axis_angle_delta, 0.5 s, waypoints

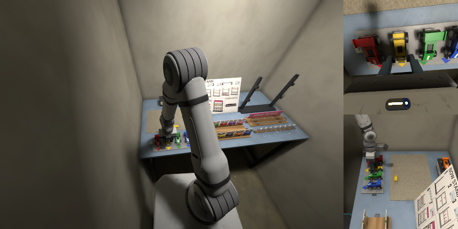R 408 150 848, -1 0 -100, 7 -100 0, 43. Base. Head -3 48. Camera 3 146 1563, 67 -3 -74, -5 -100 0

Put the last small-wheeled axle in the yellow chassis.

position: -0.1 0.0 -1.0; rotation: -0.12 -0.04 0.99 0.1; gripper: 3.3
